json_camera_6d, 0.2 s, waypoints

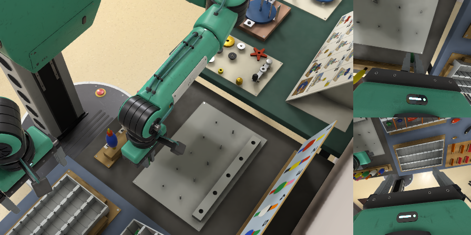R -262 124 791, 1 52 85, -61 68 -41, 110. L -73 108 1058, 2 52 85, -61 68 -41, 10. Base. Camera 1797, -2 -53 -85
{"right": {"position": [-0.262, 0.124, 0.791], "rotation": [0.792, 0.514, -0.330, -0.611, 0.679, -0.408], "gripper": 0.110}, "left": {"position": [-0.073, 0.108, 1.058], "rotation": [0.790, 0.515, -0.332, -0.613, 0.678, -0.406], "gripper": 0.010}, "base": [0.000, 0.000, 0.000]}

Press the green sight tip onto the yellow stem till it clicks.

{"right": {"position": [-0.262, 0.124, 0.791], "rotation": [0.792, 0.514, -0.330, -0.611, 0.678, -0.409], "gripper": 0.110}, "left": {"position": [-0.106, 0.073, 1.043], "rotation": [0.790, 0.517, -0.329, -0.613, 0.679, -0.405], "gripper": 0.000}, "base": [0.000, 0.000, 0.000]}
